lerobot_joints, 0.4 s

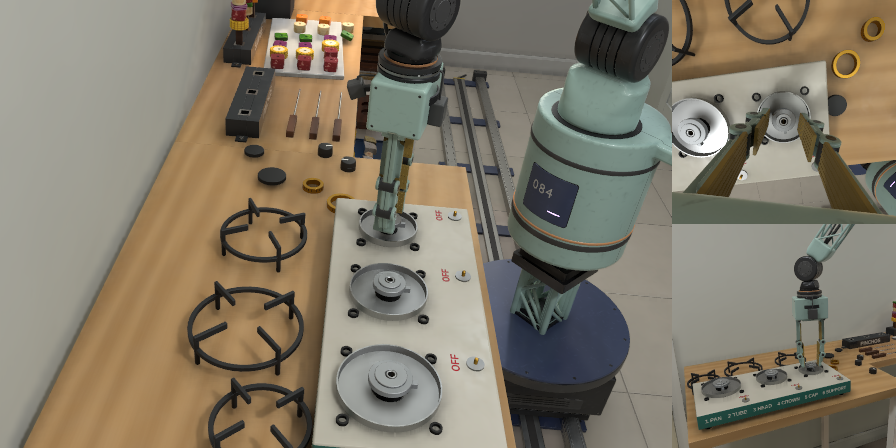R joints -4 29 113 0 38 62, 709 45 101, 0 0 -100, -85 -53 0, 51. Torso joints 28. Base. Camera 1406 683 743, -54 -60 -59, -77 63 7
{"j1.pos": -3.7, "j2.pos": 29.2, "j3.pos": 112.7, "j4.pos": 0.1, "j5.pos": 38.4, "j6.pos": 61.8, "grip.pos": 29, "t1.pos": 28.3, "forward.pos": 0.0, "left.pos": 0.0, "turn_left.pos": 0.0}

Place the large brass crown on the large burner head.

{"j1.pos": -1.4, "j2.pos": 26.8, "j3.pos": 112.5, "j4.pos": -0.1, "j5.pos": 40.7, "j6.pos": 48.5, "grip.pos": 37, "t1.pos": 28.3, "forward.pos": 0.1, "left.pos": 0.1, "turn_left.pos": 0.0}
